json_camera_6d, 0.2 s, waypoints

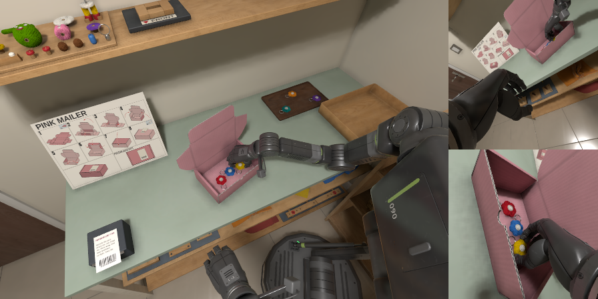R 68 68 943, 8 42 91, -99 -9 13, 37, tips 15 20 125, 20 73 125, 4 72 126, -13 67 122, -27 69 109. L 13 316 584, -2 49 87, 48 77 -42, 40, tips 15 -20 124, 21 -74 125, 4 -75 126, -12 -75 121, -28 -76 110. Base. Camera 1640, -4 -59 -80
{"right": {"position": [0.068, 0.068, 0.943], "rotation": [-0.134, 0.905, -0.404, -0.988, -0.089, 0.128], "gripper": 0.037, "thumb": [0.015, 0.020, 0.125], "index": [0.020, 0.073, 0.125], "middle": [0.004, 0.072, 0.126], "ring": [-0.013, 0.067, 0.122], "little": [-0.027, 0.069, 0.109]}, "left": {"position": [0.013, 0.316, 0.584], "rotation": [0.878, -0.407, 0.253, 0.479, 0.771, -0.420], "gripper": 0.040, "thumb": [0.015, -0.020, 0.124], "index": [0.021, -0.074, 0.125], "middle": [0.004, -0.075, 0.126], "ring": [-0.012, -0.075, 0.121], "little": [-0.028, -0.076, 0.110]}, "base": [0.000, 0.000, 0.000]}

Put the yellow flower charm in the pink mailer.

{"right": {"position": [0.069, 0.070, 0.945], "rotation": [-0.134, 0.905, -0.405, -0.988, -0.088, 0.130], "gripper": 0.036, "thumb": [0.015, 0.020, 0.125], "index": [0.020, 0.074, 0.125], "middle": [0.004, 0.072, 0.125], "ring": [-0.013, 0.067, 0.122], "little": [-0.027, 0.069, 0.109]}, "left": {"position": [0.012, 0.316, 0.584], "rotation": [0.878, -0.406, 0.254, 0.478, 0.771, -0.420], "gripper": 0.039, "thumb": [0.015, -0.019, 0.124], "index": [0.021, -0.074, 0.125], "middle": [0.004, -0.074, 0.125], "ring": [-0.012, -0.075, 0.121], "little": [-0.028, -0.077, 0.110]}, "base": [0.000, -0.001, 0.001]}
